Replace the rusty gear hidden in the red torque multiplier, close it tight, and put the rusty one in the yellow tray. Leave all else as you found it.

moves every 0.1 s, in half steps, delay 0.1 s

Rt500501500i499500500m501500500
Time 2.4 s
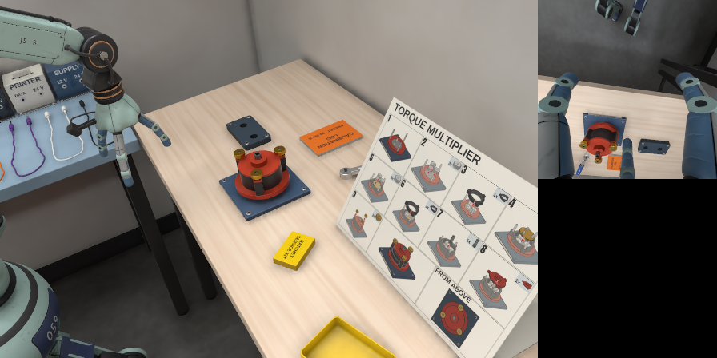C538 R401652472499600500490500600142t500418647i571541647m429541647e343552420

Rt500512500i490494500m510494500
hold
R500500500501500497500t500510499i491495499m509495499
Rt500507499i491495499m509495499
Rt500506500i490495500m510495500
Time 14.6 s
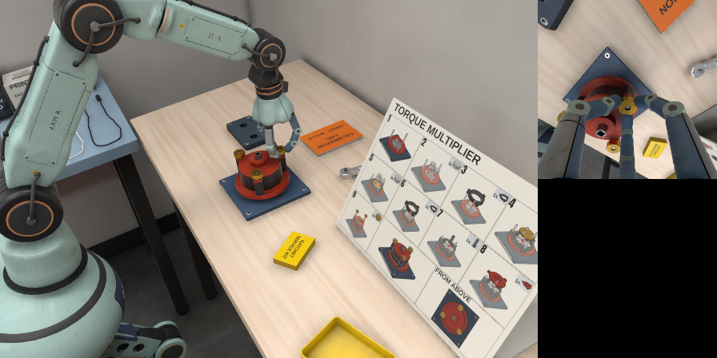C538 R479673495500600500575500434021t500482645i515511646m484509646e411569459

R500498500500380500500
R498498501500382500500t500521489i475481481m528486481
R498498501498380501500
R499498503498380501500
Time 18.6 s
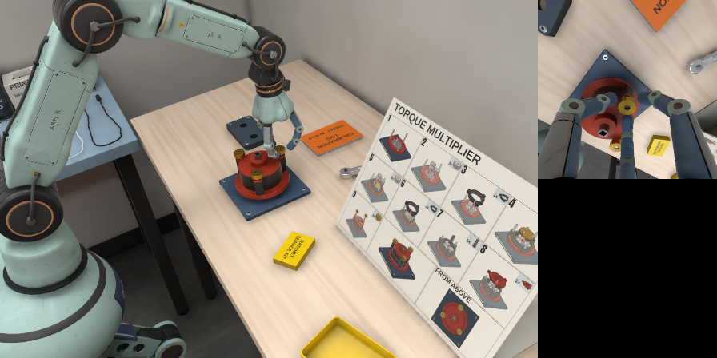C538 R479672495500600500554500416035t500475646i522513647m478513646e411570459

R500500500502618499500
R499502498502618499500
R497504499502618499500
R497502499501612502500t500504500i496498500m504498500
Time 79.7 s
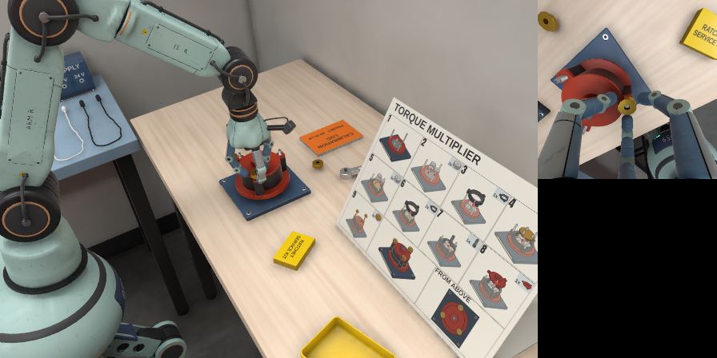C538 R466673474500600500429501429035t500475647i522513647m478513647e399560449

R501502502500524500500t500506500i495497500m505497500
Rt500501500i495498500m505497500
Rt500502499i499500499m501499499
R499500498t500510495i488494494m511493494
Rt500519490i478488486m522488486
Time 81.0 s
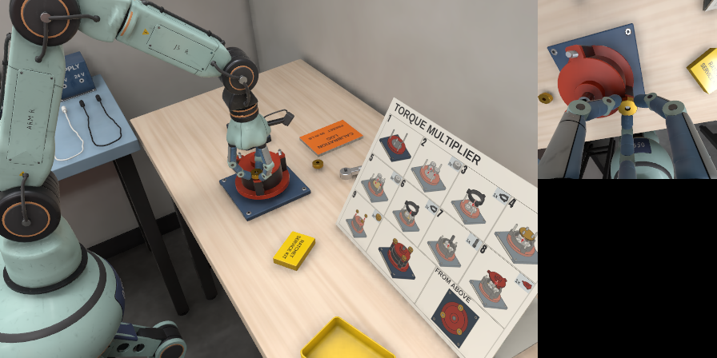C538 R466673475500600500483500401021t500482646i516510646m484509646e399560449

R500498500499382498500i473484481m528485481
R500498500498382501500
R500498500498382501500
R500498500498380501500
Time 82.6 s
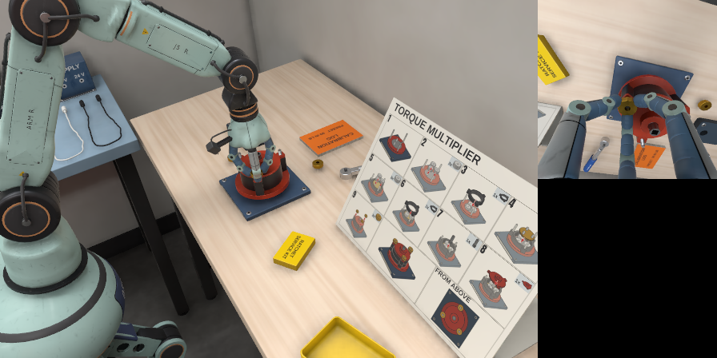C538 R466673474500600500474500597021t500482646i516509646m484509646e399560449

R500498500499380498500
R500498500497382499500
R500498500498382501500
R500498500498382501500
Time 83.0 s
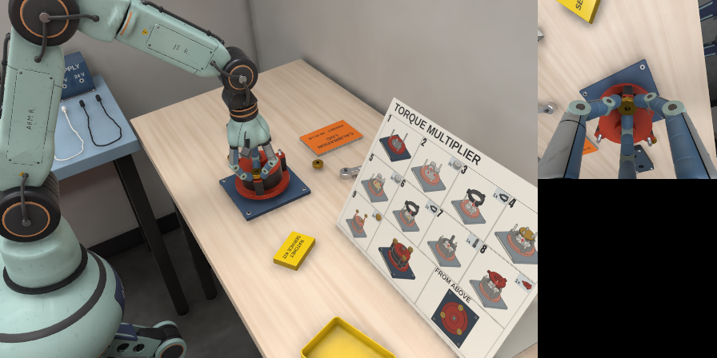C538 R466673474500600500408500539021t500482646i516509646m484509646e399560449

R500498500500408500500t500512495i486491492m515492492
R500498500500454500500t500499500i499500500m501500500
R499498498500516500500t500498500i502501500m498501500
R499496498502574499500t500496500i503502500m497502500
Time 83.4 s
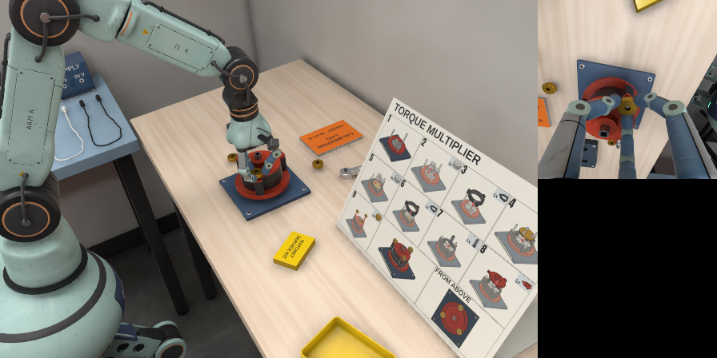C538 R466673474500600500401500489023t500480647i517510646m483510647e399560449

R499496498502608499500t500497499i503502499m497502499
R499498498500618500500
R500498500500618500500t500498500i502501500m498501500
R501500502502618499500
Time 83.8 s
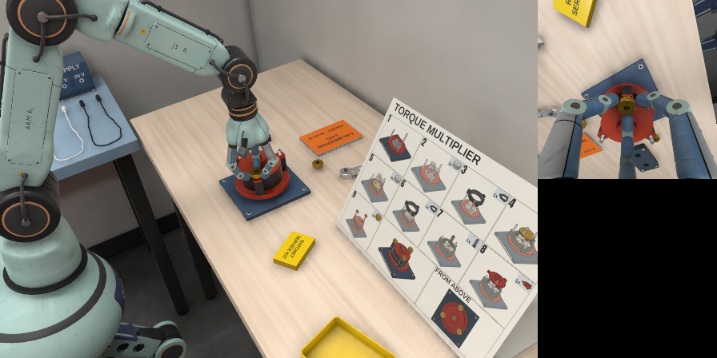C538 R466672474500600500422500563031t500477646i520512645m480512646e398560449

R500500500503618501500
R500500500501618502500t500499501i501501501
R500500500500620500500
R500500500502618499500t500499500
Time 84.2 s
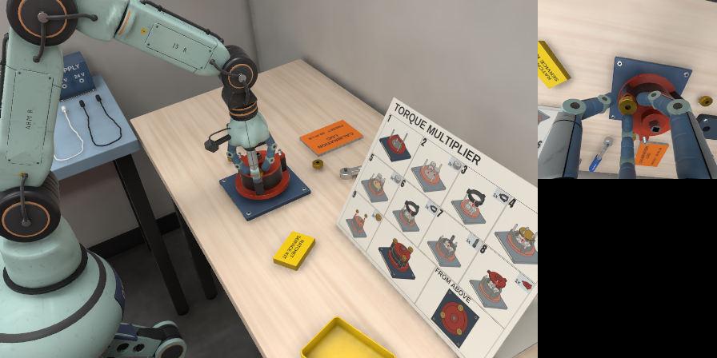C538 R466672474500600500501500600033t500475647i521512646m479512646e398560449

R500500500502618499500m499501500
R500500500501620502500
R500500500501618502500
R500500500502618499500
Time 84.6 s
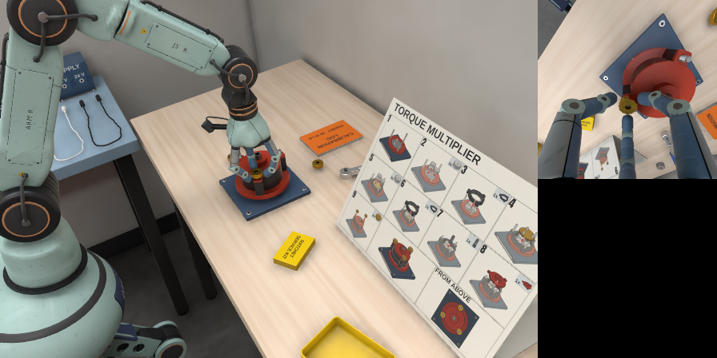C538 R466672474500600500579500562034t500475646i522513647m478513646e398560449

R500500500502618499500
R500500500502618499500
R500500500500618500500
R500500500500620500500
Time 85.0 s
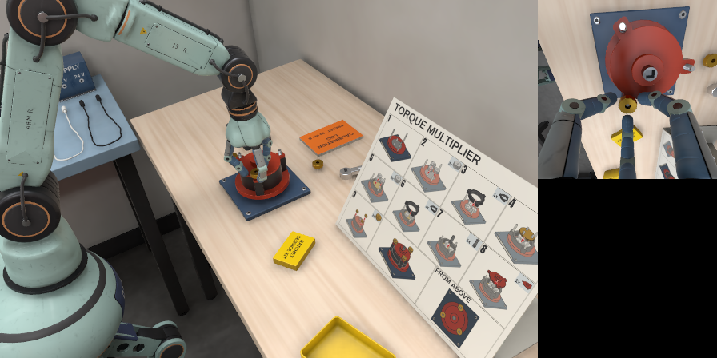C538 R466672474500600500597500477035t500475646i522513647m478513646e398560449

R500500500502620499500
R500500500502618499500
R500500500502616499500
R500500500502618499500
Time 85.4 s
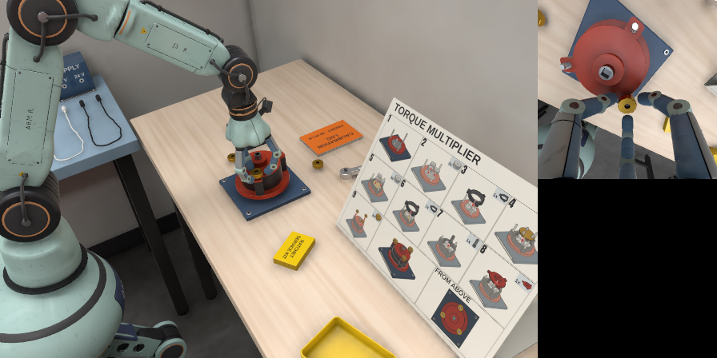C538 R466672474500600500543500410035t500475646i522513647m478513646e398560449

R500500500502620499500
R500502500503620501500
R500502500501618502500
R501502502500618500500
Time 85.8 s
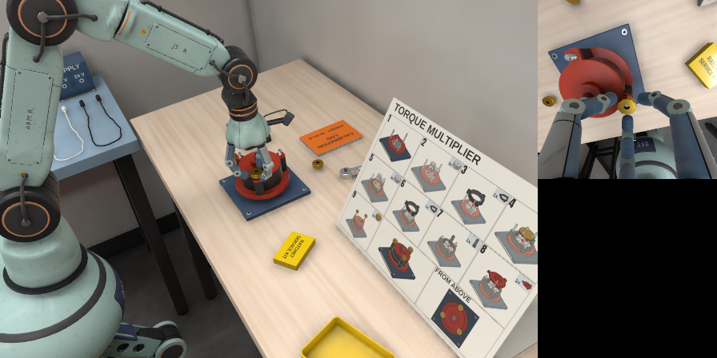C538 R466672474500600501456501410035t500475646i522513647m478513646e398560449

R499502503500592500500t500505500i496497500m503498500
R498502501500542500500
Ri496497500m503498500
Rt500505500i495497500m503498500
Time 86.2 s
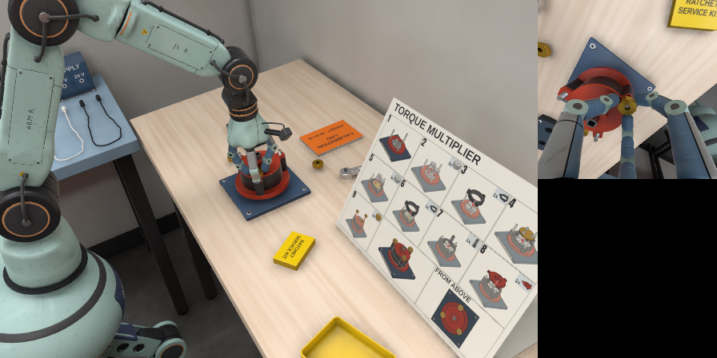C538 R466673475500600500417500445028t500479646i519511647m480512646e399560449

Rt500500501m503498500
R500500500500500500500t500499500i500500499m503498501
Ri500500499m501499500
R500500500500474500500t500512495i487492493m510494494
R500500500500426500500t500519492i477487488m519489488
R500500500500394500500t500516493i480488489m517491490
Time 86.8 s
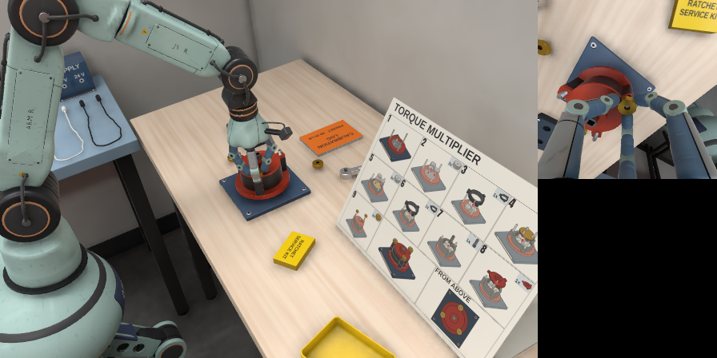C538 R466673474500600500421500438023t500480646i517510647m483509646e399560449

R500498500500382500500t500517492i479486487m520490489
R500498500498382501500t500519491i476485485m523488487
R500500500497380499500t500521489i474483482m525487484
R500500500500382500500t500523487i472482479m527486481
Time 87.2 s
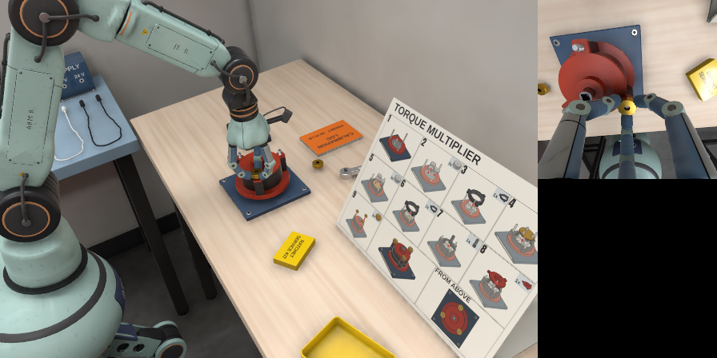C538 R466673474500600500494500400021t500481646i515510646m483509646e399560449

R499498498500380500500m528486481
R500498500500380500500
R500498500498382501500i472482480
R500498500497382499500
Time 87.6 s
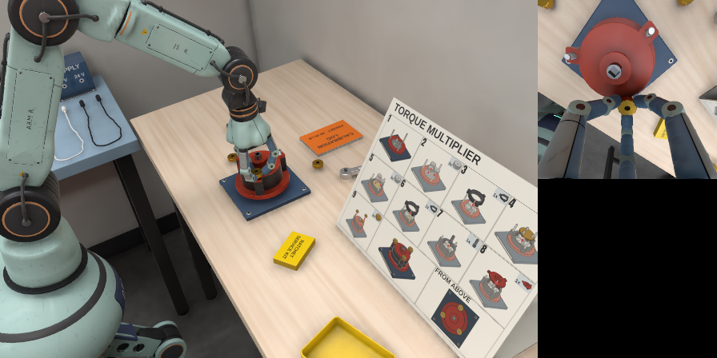C538 R466673475500600500574500433020t500482646i515510646m484509646e399560449

R500498500499384498500
R500498500500382500500
R500498500498380501500
R500498500498382501500
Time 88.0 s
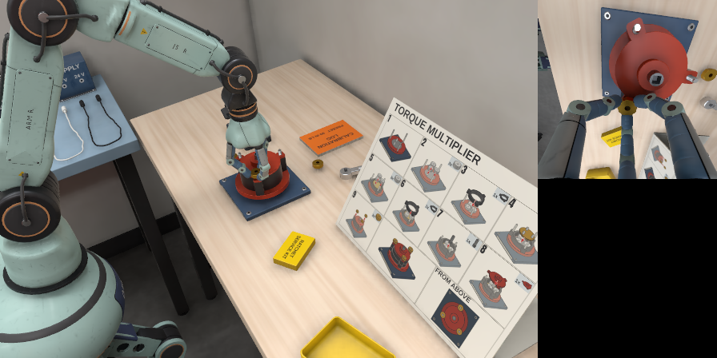C538 R466673475501600501599499516020t500482646i515510646m484509646e399560449

R500498500498382501500
R500498500499380498500
R500498500499378498500i472481480m528487482
R500498500498382501500
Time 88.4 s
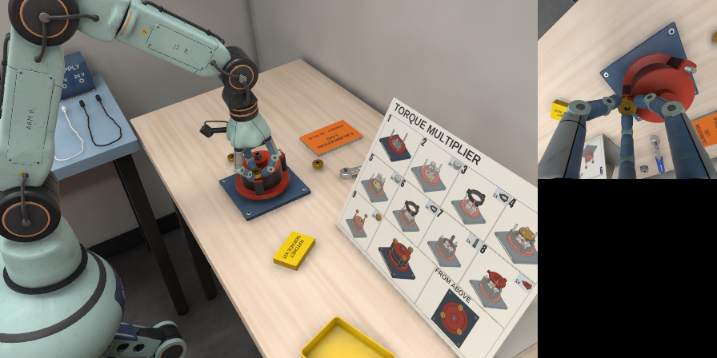C538 R466673474500600500549500587020t500482646i515510646m484509646e399560449

R500498500498382501500
R500498500499380498500
R500498500499382498500
R500498500497380499500
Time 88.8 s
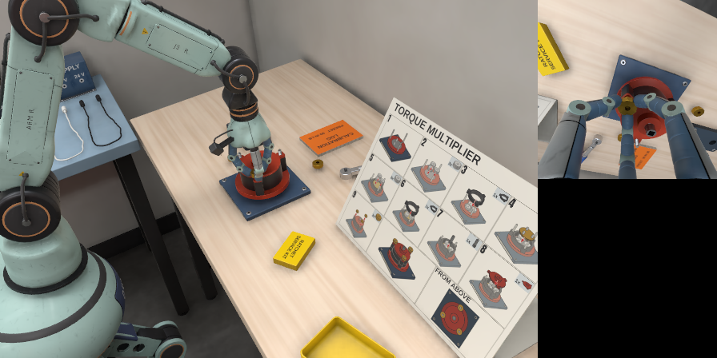C538 R466672474500600500463500593021t500482646i515510646m484509646e399560449

R500498500498382501500
R500498500500382500500
R500498500500380500500
R500498500499408498500t500512495i484490492m515493493
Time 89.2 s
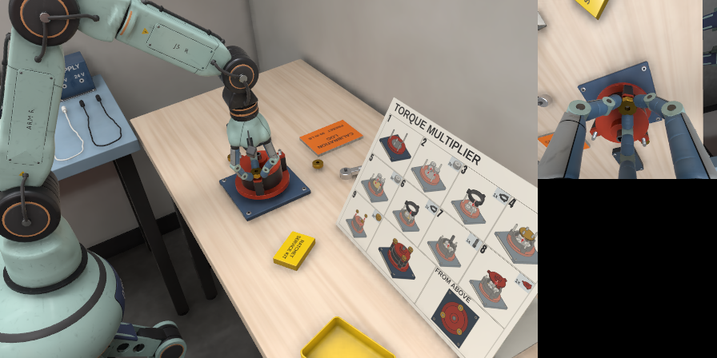C538 R466672474500600500404500528021t500482646i515510646m484510646e399560449

R500498500500454500500t500499500i499500500m501500500
R499498498500514500500t500498500i502501500m498501500
R499498498500574500500t500496500i503502500m497502500
R500498500502608499500t500495499i505503499m496502499
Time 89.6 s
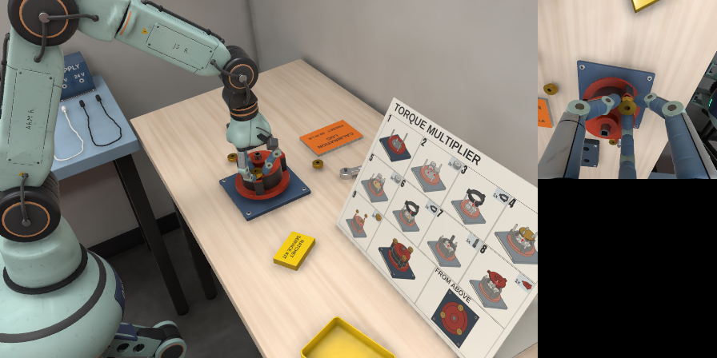C538 R466672474500600500400500494025t500480647i517511647m482510647e399560449

R500498500502620499500t500495500i505502500m496502500
R499498498500620500500t500497500i503501500m497501500
R500498500501620502500
R500500500502616499500
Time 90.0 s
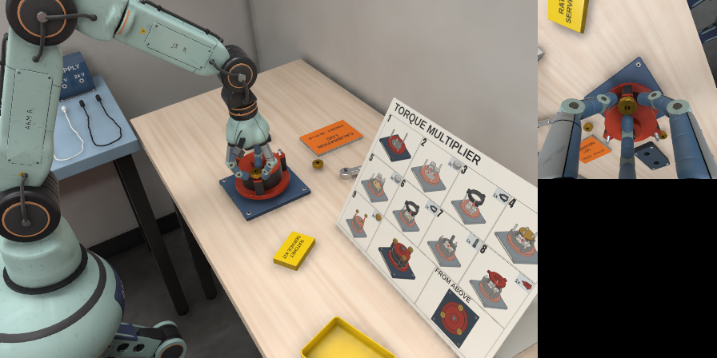C538 R466672474500600500431500572035t500474646i522513647m478513646e398560449

R500500500502616499500
R500500500501618502500
R500500500501620502500
R500500500502618499500
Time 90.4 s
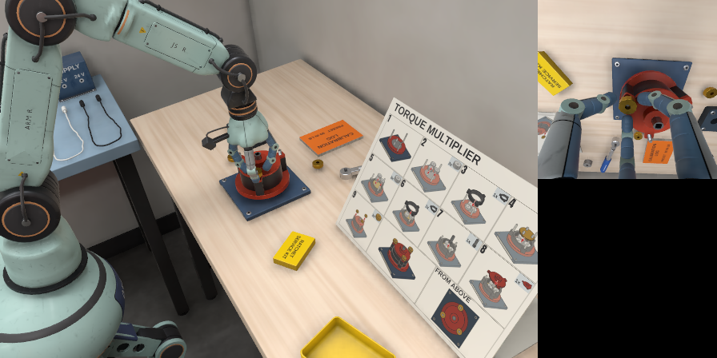C538 R466672474500600500512500599035t500474646i522513647m478513646e398560449

R500500500502616499500
R500500500500618500500
R500500500501618502500
R500500500502620499500
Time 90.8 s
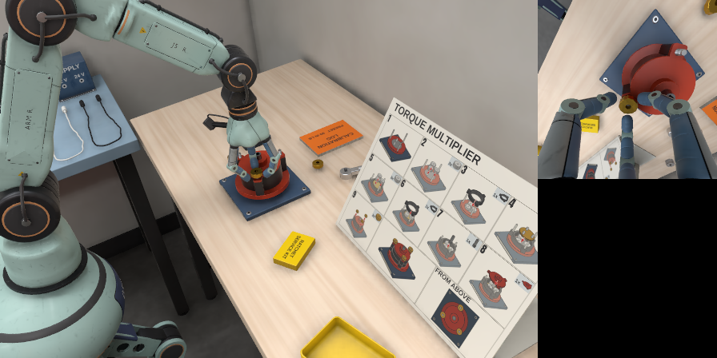C538 R466672474500600500585500553035t500474646i522513647m478513646e398560449

R500500500502618499500
R500500500502618499500
R500500500502618499500
R500500500503618501500
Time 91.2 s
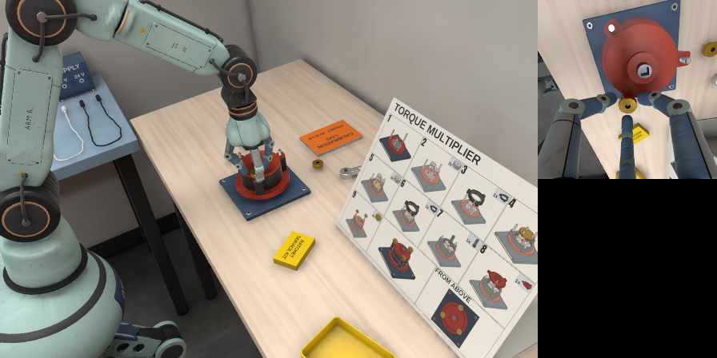C538 R466672474500600500594500466035t500474646i522513647m478513646e398560449

R500500500503620501500
R500500500500620500500
R500500500500620500500
R500500500502618499500
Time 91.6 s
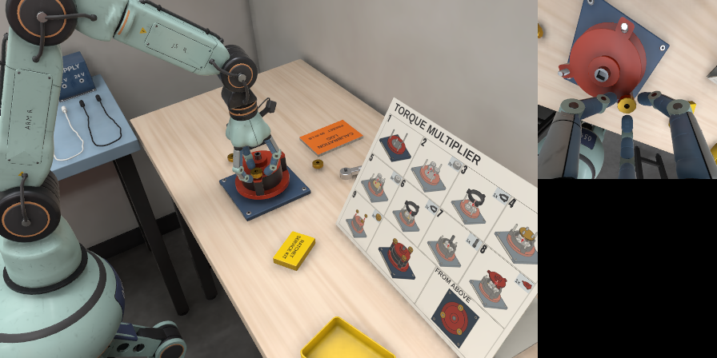C538 R466672474500600500532500405035t500474646i522513647m478513646e398560449

R500502500502620499500
R500504500500620500500
R499504503501618502500
R499502503502592499500t500504500i496497500m504498500
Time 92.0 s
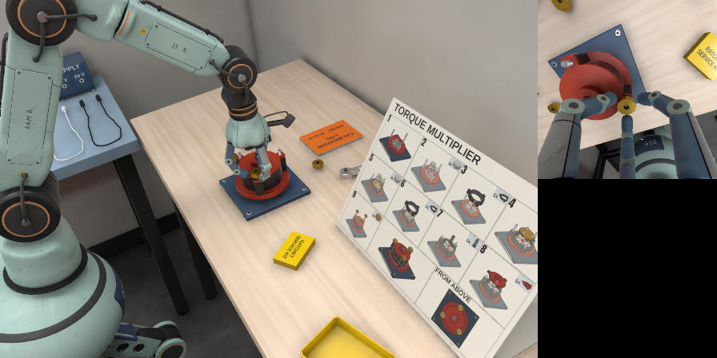C538 R466672474500600500447500416035t500474646i522513647m478513646e398560449

R500500500500544500500
Rt500504500i495497500
R500500500500500500500t500504500i495497500m504498500
Rt500504501i495497500
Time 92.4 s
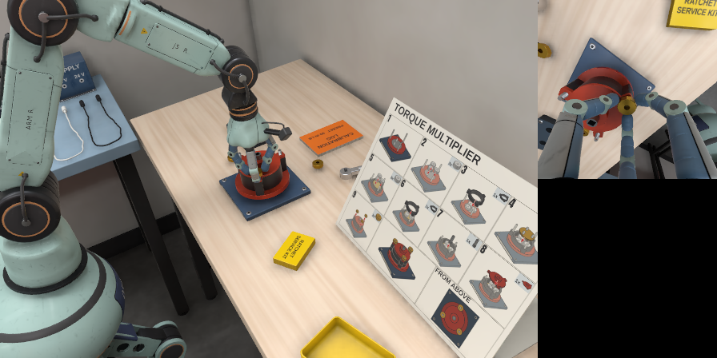C538 R466672474500600500416500445027t500478646i518510647m481511646e399560449

R500500500t500499500i500500499m504498500
Rt500504498i493496497m505497498
R500502500500472500500t500513493i482490489m516491491
R500500500500426500500t500518492i477487487m520489488
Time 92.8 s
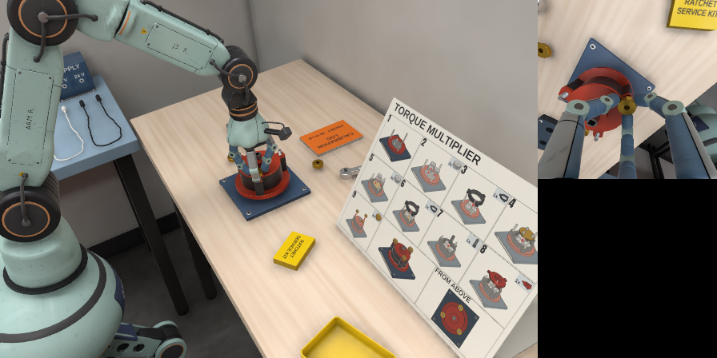C538 R466672474500600500417500445024t500479647i517510647m483510647e398560449

R500500500498394501500t500516492i479487487
R500498500498384501500t500517492i478486486m521489487
R500498500500382500500t500519490i476484484m524488485
R498500501500382500500t500521489i474483482m526487483
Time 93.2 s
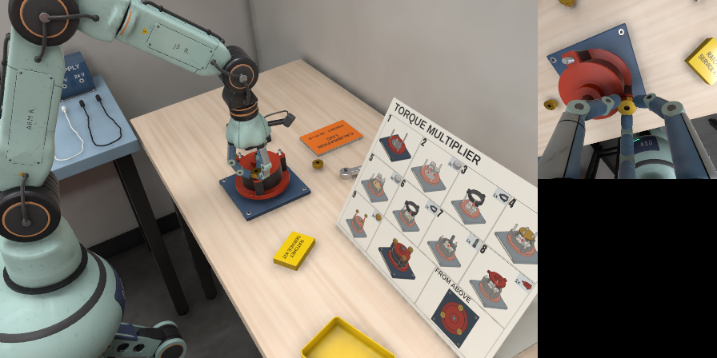C538 R466672474500600500472500404021t500481646i515510646m483509646e399560449

R498498501499380498500t500522488i473482480m527486481
R500498500500382500500
R500498500498382501500
R500498500498382501500
